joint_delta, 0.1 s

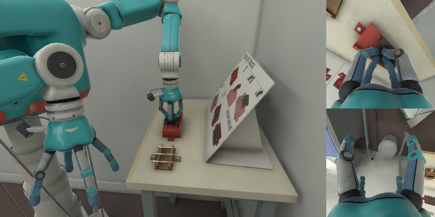R joints 75 7 -67 88 60 -105 0, 399 44 149, 19 -12 -97, 2 99 -12, 126, tips 0 -73 123, 72 0 123, 0 72 123, -72 0 123. L joints 3 105 -44 135 69 -51 87, 210 451 62, -2 0 -100, -77 -64 1, 11, tips 0 12 123, 13 0 123, 0 -12 123, -13 0 123. Torso joints 470. Base. Camera 724 -9 426, -70 57 -43, 65 76 -5

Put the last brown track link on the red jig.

Ri500500500 L495555501514534542474508t500504500i505500500m500496500r497500500
